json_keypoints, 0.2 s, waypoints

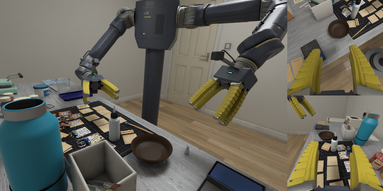R 679 -20 123, 58 78 -23, 80 -60 0, 91. L 696 338 140, 38 -49 -79, -79 -61 0, 81. Camera 1109 275 301, -91 -28 -31, -32 95 6
{"right": {"points": [609.6, -114.2, 150.6, 634.9, 12.6, 123.2, 723.9, -53.5, 123.4]}, "left": {"points": [650.2, 396.7, 234.0, 655.6, 307.3, 139.5, 735.5, 369.2, 139.6]}}

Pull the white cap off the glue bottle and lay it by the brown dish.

{"done": true}
